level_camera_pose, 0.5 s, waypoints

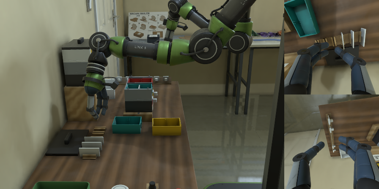R 119 326 1610, -25 97 1, -8 -1 -100, 36, tips 0 -27 146, 12 26 146, -12 26 146. L -166 431 984, 1 100 10, -36 9 -93, 15, tips 0 17 145, 12 -15 146, -12 -15 146. Base. Camera 542, -1 35 94, 100 3 0
R530581653475597501492499400036t500500500i500500500m500500500 L458608496501600510464509407015t500500500i500500500m500500500 B500500500

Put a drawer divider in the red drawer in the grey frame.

L454624487500600507494507400015t500499500
